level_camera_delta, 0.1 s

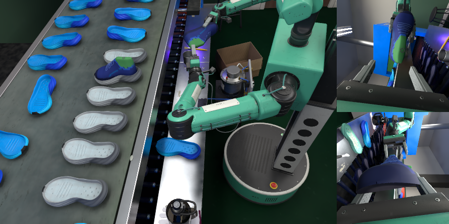R 118 878 1269, -54 10 -83, 6 -99 -16, 90. L 42 879 1090, -2 -15 99, -2 99 15, 82. Base. Camera 1920, -8 78 62, 99 11 0

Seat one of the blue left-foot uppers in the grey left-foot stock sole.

R500499501499501501490 L523509519498516511500 B500500500
